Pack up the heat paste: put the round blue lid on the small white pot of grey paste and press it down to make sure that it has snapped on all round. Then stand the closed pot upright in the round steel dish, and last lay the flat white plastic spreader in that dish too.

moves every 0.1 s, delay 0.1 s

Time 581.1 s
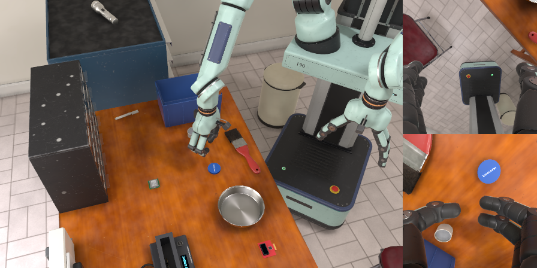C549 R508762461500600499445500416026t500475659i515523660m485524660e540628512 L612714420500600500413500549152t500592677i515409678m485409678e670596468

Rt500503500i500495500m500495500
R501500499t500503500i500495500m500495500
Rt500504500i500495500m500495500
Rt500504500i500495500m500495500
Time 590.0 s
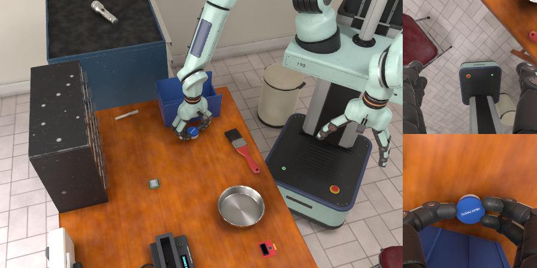C549 R495773487499600499414499449035t500470657i515526658m485528658e532630521 L613714420500600500413500549152t500592677i515409678m485409678e670596468

Rt500500499i500500499m500500499
Rt500499499i500500499m500500499
Rt500499500i500501500m500501500
R501502501t500499500i500501500m500501500
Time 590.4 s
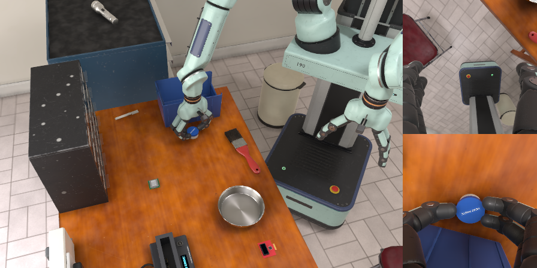C549 R495773487500600500414499449037t500468657i515528658m485529658e532630521 L612714420500600500413500549152t500592677i515409678m485409678e670596468

Rt500499500i500502500m500501500
Rt500499500m500501500
Rt500502502i500501502m500502502
Rt500504501i500499501m500500501
Rt500505501i500498501m500498501
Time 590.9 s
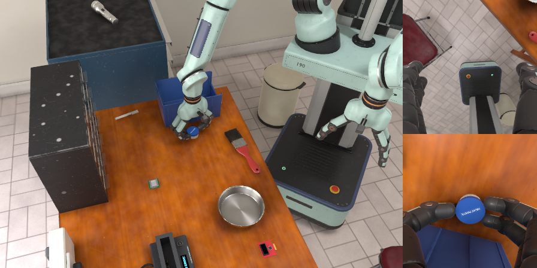C549 R495774487500600500414500449040t500468658i515530659m485531659e532631521 L612714420500600500413500549152t500592677i515409678m485409678e670596468

Rt500504499
Ri500497499
Rm500497499
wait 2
R500493500
R500485499
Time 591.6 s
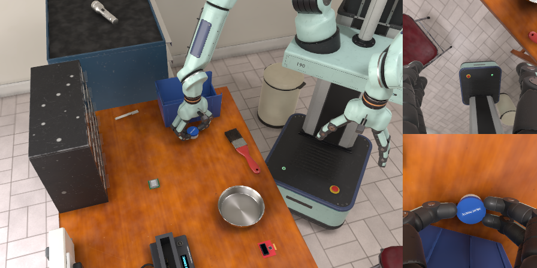C549 R495773487500600500414500449038t500469658i515530659m485531660e532630521 L612714420500600500413500549152t500592677i515409678m485409678e670596468

R501475497500501500500
R503468492500503500500
R510466480501505500500
R516469468501506500500
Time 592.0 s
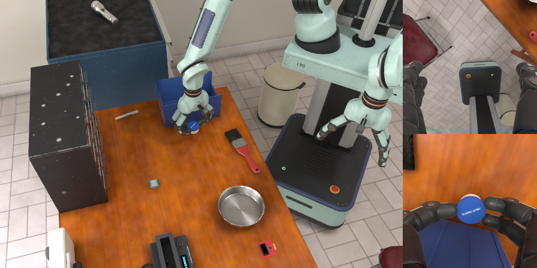C549 R497761483500600500412500452038t500469658i515530659m485531660e537622522 L612713420500600500413500549152t500592677i515409678m485409678e670596468

R520478457500506500500
R523488452500507500500
R524496450501507500500
R524499449500506500500
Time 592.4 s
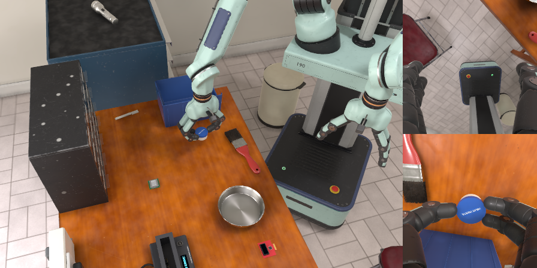C549 R505754466500600500408500460038t500469658i515530659m485531660e544621515 L612714420500600500413500549152t500592677i515409678m485409678e670596468

R525500449500506500500
R525500450500506500500
R524500450500506500500
R524500450499507500500
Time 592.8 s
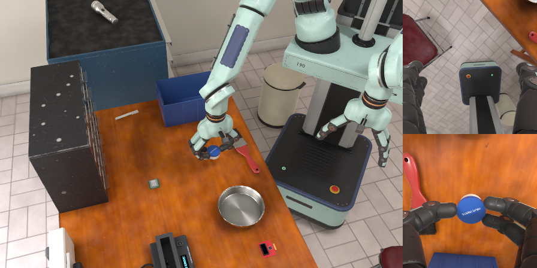C549 R515754445500600501405500469038t500469658i515530659m485531660e553627502 L612714420500600500413500549152t500592677i515409678m485409678e670596468

R524500450499507500500
R524500450499506500500
R522501453499505500500
R520502458499504500500
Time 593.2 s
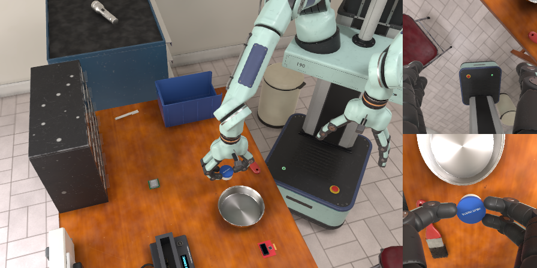C549 R525754423500600501402500478038t500469658i515530659m485531660e561637490 L612714420500600500413500549152t500592677i515409678m485409678e670596468

R517502464
R515503469
R510506478
R507508486
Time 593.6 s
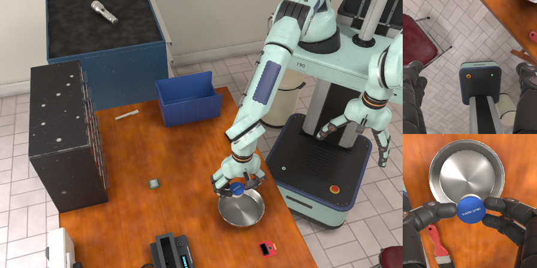C549 R532756408500600500402500480038t500469658i515530659m485531660e567652481 L612714420500600500413500549152t500592677i515409678m485409678e670596468

R503505493
hold
hold
hold
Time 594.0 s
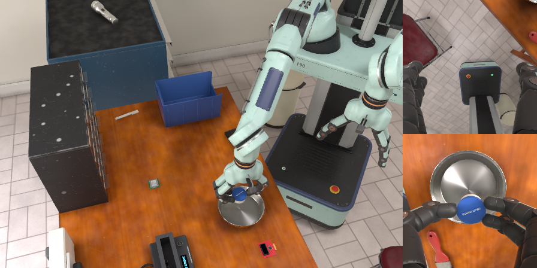C549 R533757406500600500402500480038t500469658i515530659m485531660e568655481 L612714420500600500413500549152t500592677i515409678m485409678e670596468

R499504503502500503500
R498508505505500506500
R498512506506500507500
R497513506506500507500
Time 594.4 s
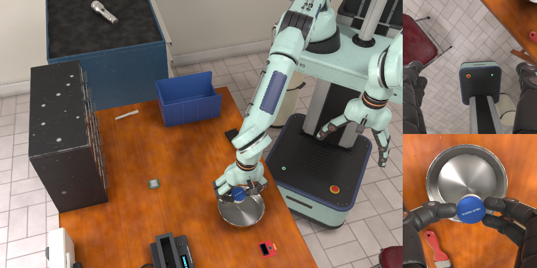C549 R532760407495600504402496480038t500469658i515530659m485531660e570656479 L612714420500600500413500549152t500592677i515409678m485409678e670596468

R498515505506500507500
R499515503506500507500
R500513501
R500511500
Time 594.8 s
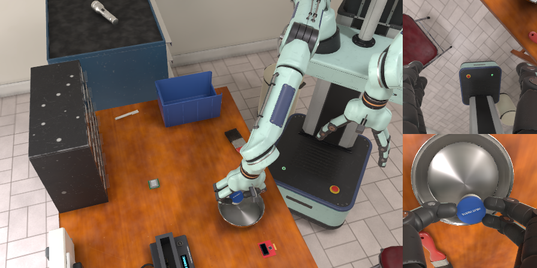C549 R532767409486598513403488480038t500469658i515530659m485531660e574665476 L612714420500600500413500549152t500592677i515409678m485409678e670596468

R499508500
R500506500t500502500i500498500m500498500
Rt500501500i500499500m500499500
Rt500499500i500501500m500501500
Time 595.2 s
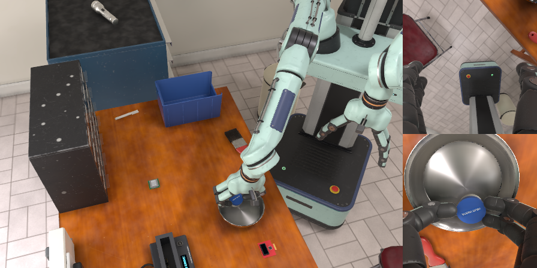C549 R531769409485598513403488480039t500469658i515530660m485531660e574668476 L612714420500600500413500549152t500592677i515409678m485409678e670596468

hold
Rt500499500i500501500m500501500
hold
R500500500
